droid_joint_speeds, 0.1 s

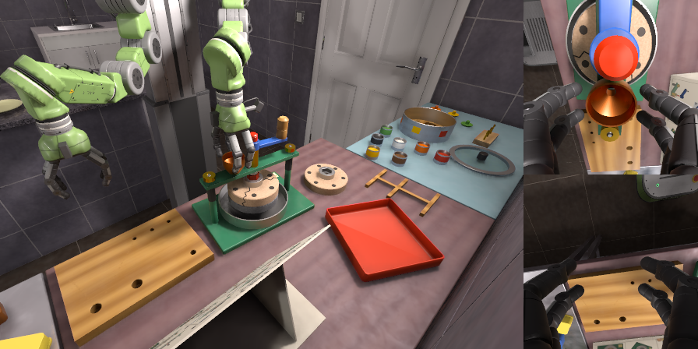R joints 45 -18 78 52 59 -147 -69, 374 -487 171, 0 0 -100, 12 99 0, 75, tips 18 -48 147, 18 43 147, -18 43 147, -18 -43 147. L joints -37 53 10 43 130 135 -20, 566 -169 212, 0 0 -100, 99 -10 0, 67, tips 18 41 147, 18 -42 146, -18 -42 146, -18 42 147. Torso joints 818. Base. Camera 1055 -492 590, -61 53 -59, 65 76 1

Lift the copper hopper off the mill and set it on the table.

[0.00, -0.01, 0.01, 0.00, 0.00, 0.00, 0.00, 0.33, 0.000, 0.000, 0.000, 0.000, 0.000, 0.000, 0.000, 0.000, 0.000, 0.000, 0.000, 0.000, 0.00, -0.07, 0.04, 0.05, -0.02, 0.03, -0.02, 0.53, 0.000, -0.020, 0.000, 0.000, 0.020, 0.000, 0.000, 0.020, 0.000, 0.000, -0.020, 0.000, 0.000, 0.000, 0.000, 0.00]
